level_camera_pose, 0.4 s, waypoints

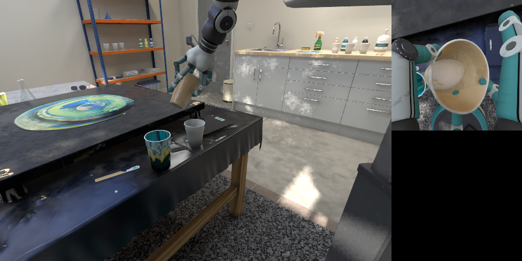R -32 169 766, -44 84 32, 82 52 -23, 80, tips 0 -48 146, 89 -29 145, 27 39 146, -28 39 146, -89 -29 145. Camera 433, -1 43 90, 100 3 0
R492542441456584532582552477080t500500500i500500500m500500500r500500500l500500500

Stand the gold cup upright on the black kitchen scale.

R498540457455578543587549502065t500525493m487480494r514480493
